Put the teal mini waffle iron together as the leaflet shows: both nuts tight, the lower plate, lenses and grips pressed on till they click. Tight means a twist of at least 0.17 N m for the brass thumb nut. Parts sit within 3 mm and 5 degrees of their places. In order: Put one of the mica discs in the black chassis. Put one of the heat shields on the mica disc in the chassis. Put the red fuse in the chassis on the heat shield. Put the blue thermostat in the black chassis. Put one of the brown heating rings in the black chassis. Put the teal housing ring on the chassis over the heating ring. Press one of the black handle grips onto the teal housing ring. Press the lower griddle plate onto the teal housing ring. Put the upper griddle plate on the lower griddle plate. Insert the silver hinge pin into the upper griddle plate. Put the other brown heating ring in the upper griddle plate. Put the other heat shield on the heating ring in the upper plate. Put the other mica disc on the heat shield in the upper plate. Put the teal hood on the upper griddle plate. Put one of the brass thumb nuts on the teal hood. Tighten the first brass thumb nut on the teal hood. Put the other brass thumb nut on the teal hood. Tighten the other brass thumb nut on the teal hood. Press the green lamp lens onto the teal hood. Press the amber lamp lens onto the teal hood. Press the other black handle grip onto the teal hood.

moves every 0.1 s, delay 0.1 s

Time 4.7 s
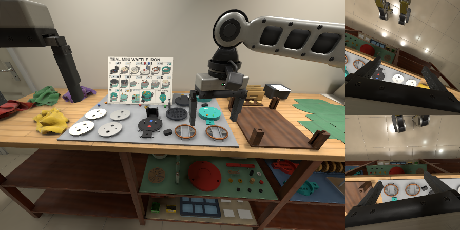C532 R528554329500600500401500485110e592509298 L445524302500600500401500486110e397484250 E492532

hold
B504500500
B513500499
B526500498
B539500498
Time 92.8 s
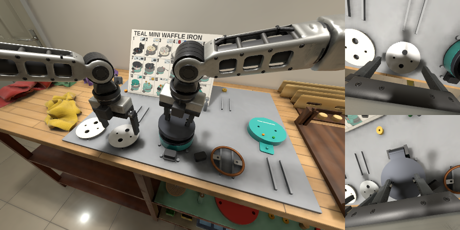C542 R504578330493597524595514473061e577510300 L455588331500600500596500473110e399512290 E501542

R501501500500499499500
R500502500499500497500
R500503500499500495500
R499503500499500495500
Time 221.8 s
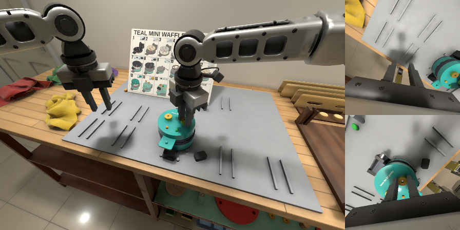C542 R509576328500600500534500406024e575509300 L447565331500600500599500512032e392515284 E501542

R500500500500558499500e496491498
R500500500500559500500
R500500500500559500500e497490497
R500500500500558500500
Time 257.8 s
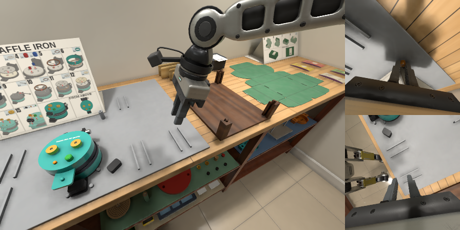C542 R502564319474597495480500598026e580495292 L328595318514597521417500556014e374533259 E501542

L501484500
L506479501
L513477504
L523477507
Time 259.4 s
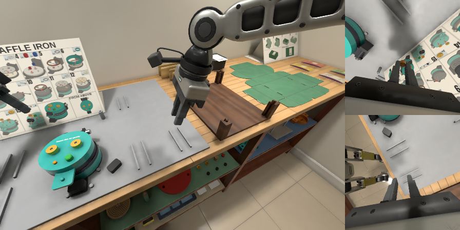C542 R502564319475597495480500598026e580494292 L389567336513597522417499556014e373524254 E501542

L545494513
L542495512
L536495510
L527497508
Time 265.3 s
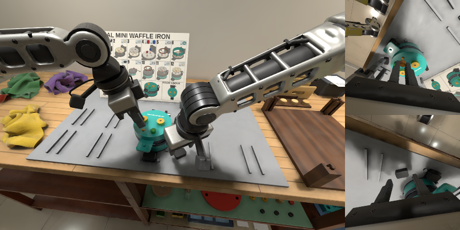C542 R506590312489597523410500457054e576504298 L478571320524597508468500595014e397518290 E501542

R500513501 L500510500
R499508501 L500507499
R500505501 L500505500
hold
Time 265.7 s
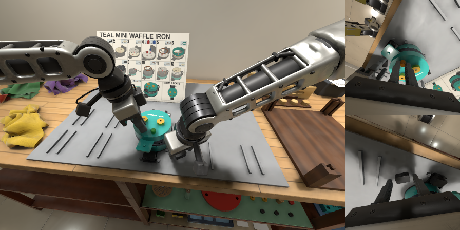C542 R506595313489597523410500456054e574506299 L478575321524597509468500595014e397520290 E501542

L500502500
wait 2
L500506500
L500509500
L500512500500500501500
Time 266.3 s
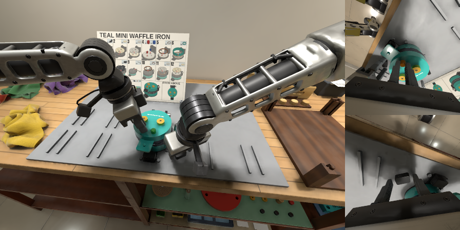C542 R506596313489597524410500456054e574506300 L478575321525596509468499595014e397520291 E501542

L500514500
L500516500
L500517500
L500513500
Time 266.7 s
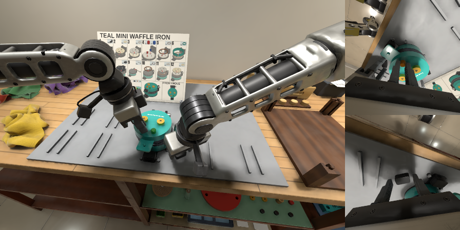C542 R506596313489597524410500457054e574506300 L478576321525596510468498595014e397520291 E501542

L500509500
L500504500
L500500500
L500499500
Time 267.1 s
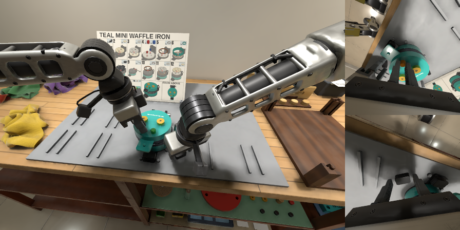C542 R506596313489597523410500456054e574506299 L478575320524597509468499595014e397520291 E501542

hold
hold
hold
R500500500500500500460 L500499500500501500512
R500500500500500500460
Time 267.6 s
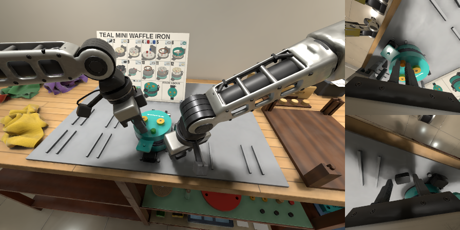C542 R506595313489597523410500456052e574506299 L478575320524597509468499595014e397520291 E501542

R500501500500500500463 L500500500500500500500
R500501500
R500499500 L499499500
R500496500 L499495500
R499489500500501500500 L496490503
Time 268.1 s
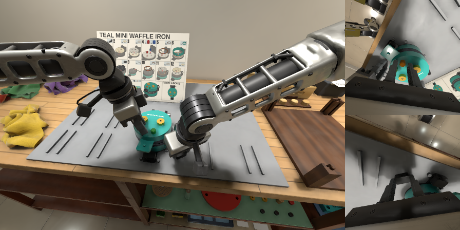C542 R506595313489597523410500456037e575505299 L478575321524597509468499595026e397520290 E501542

R497482499500502500500 L490486507e495492494
R494473499499504500500 L482483514
R491464499499506500500 L475483520
R487459499500509500500e491476491 L472486524
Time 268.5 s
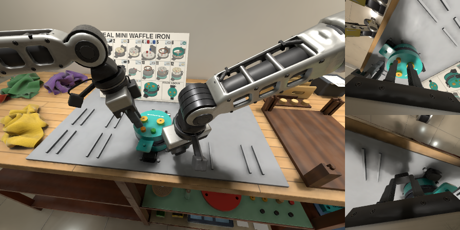C542 R504586312490597523408500461037e574500297 L472568325524597509468499595026e394517287 E501542

R483459497499512499500e483475492 L471491525
R478464496499516499500e475479494 L476495521
R472473496500520500500e466483496 L483499515
R468484496500523500500e459488497 L491500509
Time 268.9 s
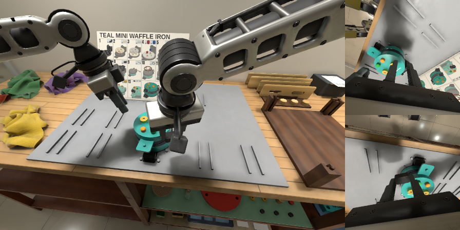C542 R496569311495597524402500480037e564491294 L461565334524597509469499595026e392518285 E501542

R465495495500524500500 L496500503
R469504495501522500500
R476508497502517500500 L500500500
R485509498501511501500
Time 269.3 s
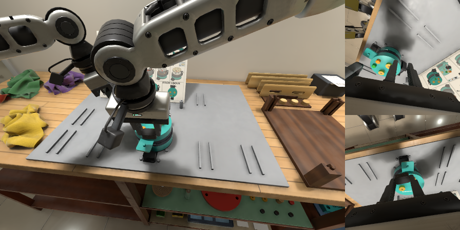C542 R484567309503597525401501511037e550489293 L460565336524597509468499595026e392518285 E501542

R492508499500505501500
R497505500500502500500
hold
hold
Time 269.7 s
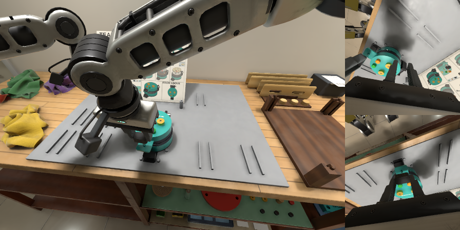C542 R479570309506597525402500522037e543491293 L460565336524597509468499595026e392518285 E501542

hold
hold
R501505501500499500500
R501510502
R501514503500499501500
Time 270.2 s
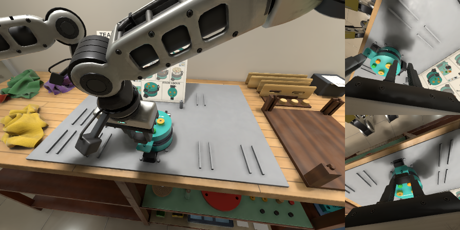C542 R479571309506597525402500521037e543491293 L460565336524597509468499595026e392518285 E501542

R501516503501498501500
R501514502
R501511501
R500507500e496501500
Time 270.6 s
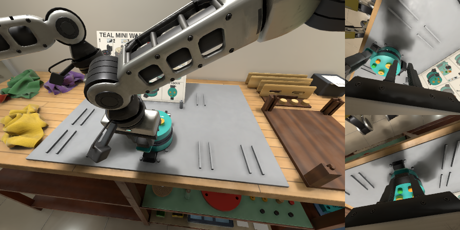C542 R480578310504596526402499519037e543494295 L460565336524597509468499595026e392518285 E501542

R500506500e496500499
hold
hold
hold
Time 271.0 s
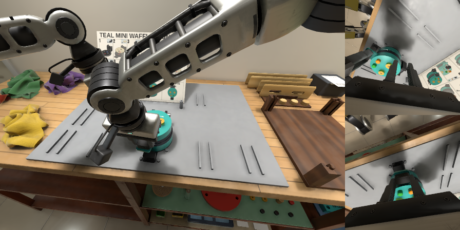C542 R480579310504596526402499519037e542494295 L460565336524597509468499595026e392518285 E501542

R501503500
R503503500499499500500
R504503499499497500500
R506503499500497499500
R506503499500497499500
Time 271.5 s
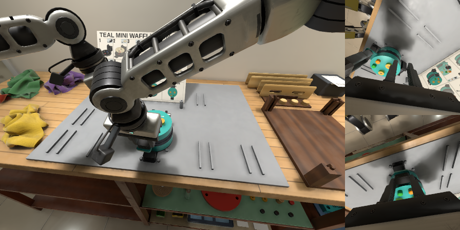C542 R480579310503596526401499516037e543494295 L460565336524597509468499595026e392518285 E501542

hold
hold
R503503500
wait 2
R503507500
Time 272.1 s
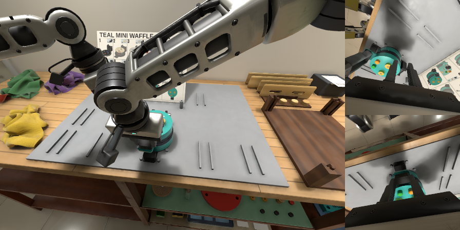C542 R481579310503596526401499514037e544493295 L460565336524597509468499595026e392518285 E501542

R503511500
R503514500
R503516501
R503517502
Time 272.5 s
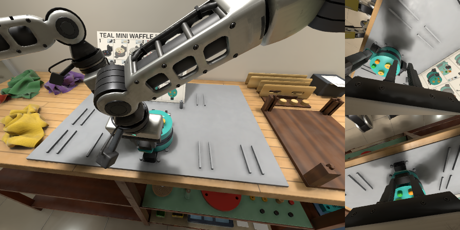C542 R481580310503596527401499514037e543494296 L460565336524597509468499595026e392518285 E501542

R504517503
R504512504
R504507505499500499500
R504502505
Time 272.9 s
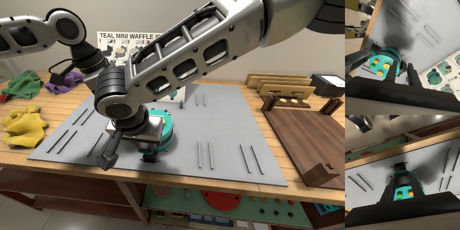C542 R481580309503596526401499514037e544494296 L460565336524597509468499595026e392518285 E501542

R504499504
R503499502
hold
R502500500
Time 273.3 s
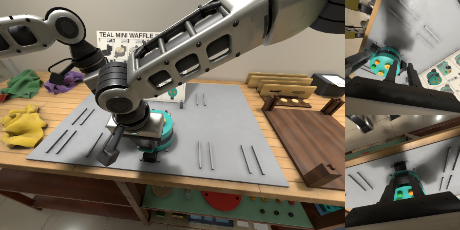C542 R481579310503597525401499514037e545494296 L460565336524597509468499595026e392518285 E501542

hold
hold
hold
R503500500501500499500 L500500500
R503500500501499499500
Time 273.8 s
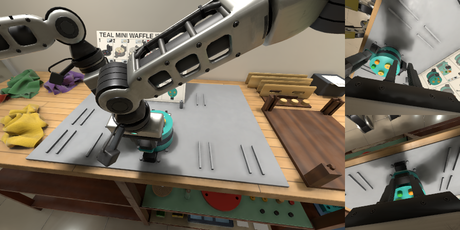C542 R482579310503597525401499514037e545494296 L460565336524597509468499595026e392518285 E501542

R504500500
hold
R502501500501500499500
hold
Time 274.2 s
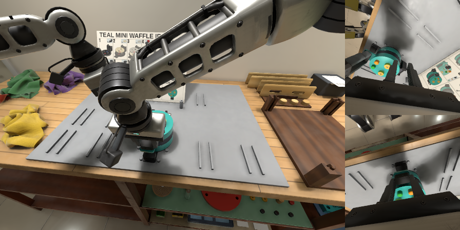C542 R482579310502597526401499512037e546494296 L460565336524597509468499595026e392518285 E501542

hold
R500500500500500500500
hold
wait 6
R500500500500500500513
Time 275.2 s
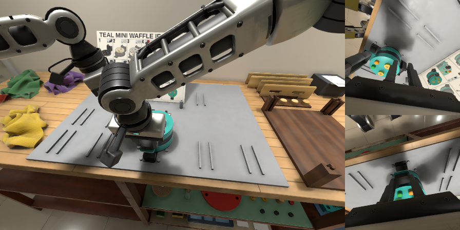C542 R482579309502597525401499512037e546494296 L460565336524597509468499595026e392518285 E501542

hold
hold
hold
R500499500 L499500499
R501496500 L493500497499500503500
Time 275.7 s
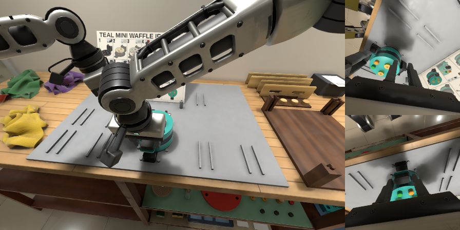C542 R482579309502597525401499512050e546494296 L460565336524597509468499595026e392518285 E501542

R501491501 L486500495497500507500
R502483507498501500500 L479501493496500511500
R502478514494501500500 L475501491495500514500
R503479525490501501500 L477501492496500513500
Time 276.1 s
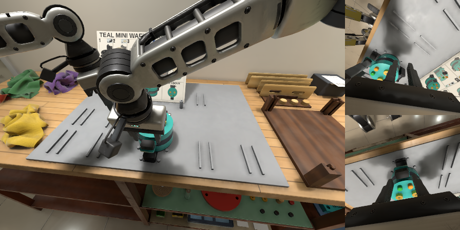C542 R483573312502598522401500513050e549493296 L451565333509600503468500595026e391516284 E501542

R504485533487501502500 L483502494497500510500
R505496535487501502500 L490502496498500505500
R504504530489501501500 L497500499499500502500
R503507519493500500500
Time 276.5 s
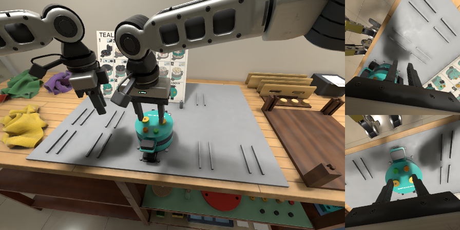C542 R485570326500600503401500514050e552502300 L447565331500600500468500595026e392516284 E501542

R501508510496500500500 L500500500
R500507504
R500507501e499500500
R500506500
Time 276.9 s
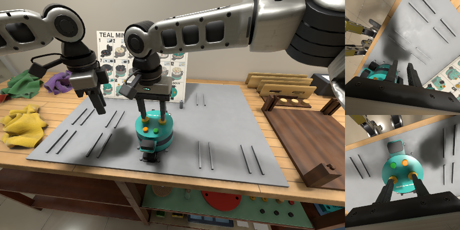C542 R485573329500600499401500514050e550505301 L447565331500600500468500595026e392515284 E501542

R500505500
R500506500
R500507500
R500508500
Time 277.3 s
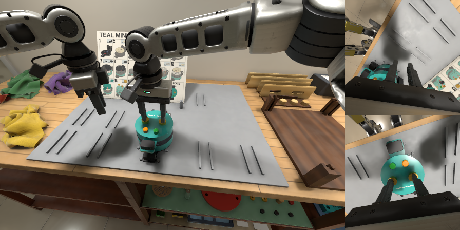C542 R485574329500600500401500514050e550506302 L447565331500600500468500595026e392516285 E501542

R500510500
R500512500
R501513500
R501510500
R501507500
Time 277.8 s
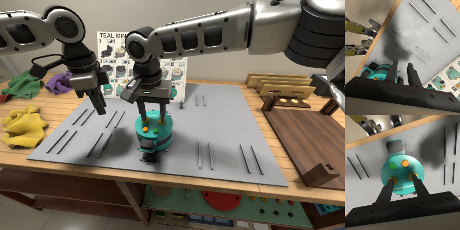C542 R485574329500600500401500514050e550506302 L447566331500600500468500595026e392516285 E501542

R501503500
R501499500
R501494500
R500491500
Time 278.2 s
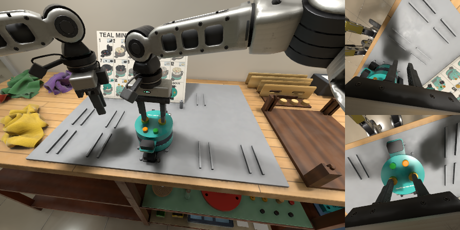C542 R485573329500600500401500514050e550505301 L447565331500600500468500595026e392516284 E501542

R500493500
hold
R500500500
hold
R501500500
R507498500
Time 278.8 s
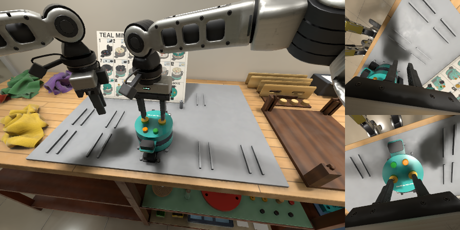C542 R485572329500600500401500514050e551505301 L447565331500600500468500595026e392516284 E501542

R516496500
R528493500e527491496
R540491500e537488493
R552489501
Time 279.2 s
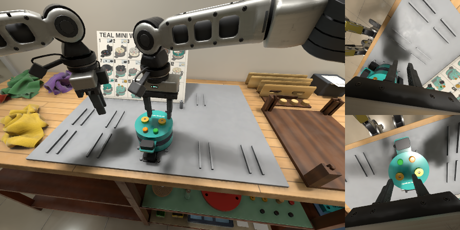C542 R492570329500600500401500514050e557503301 L447565331500600500468500595026e392516284 E501542

R559490501
R561493501
R559496500e549499481
R552498500e540499481
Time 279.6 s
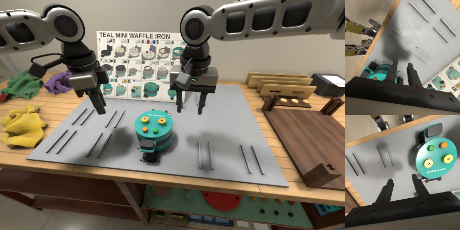C542 R516566329500600500401500514050e579500295 L447565331500600500468500595026e392515284 E501542

R542500500
R529501500
R519501500
R509500500
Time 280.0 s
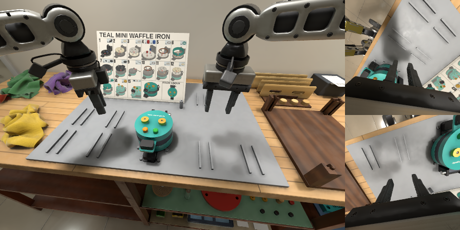C542 R534565329500600500401500514050e593501288 L447565331500600500468500595026e392516284 E501542

hold
hold
hold
hold
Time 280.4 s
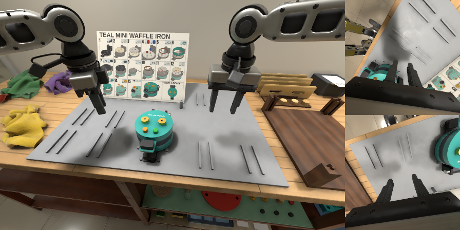C542 R537565329500600500401500514050e595501288 L447565331500600500468500595026e392515284 E501542

hold
hold
hold
hold
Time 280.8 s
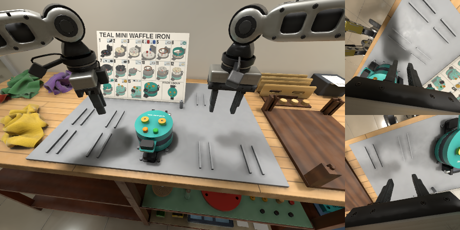C542 R537565329500600500401500514050e595501288 L447565331500600500468500595026e392515284 E501542

hold
hold
hold
hold
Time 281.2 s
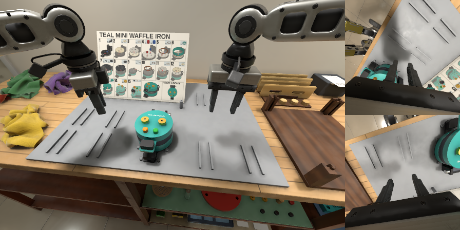C542 R537565329500600500401500514050e595501288 L447565331500600500468500595026e392515284 E501542

done
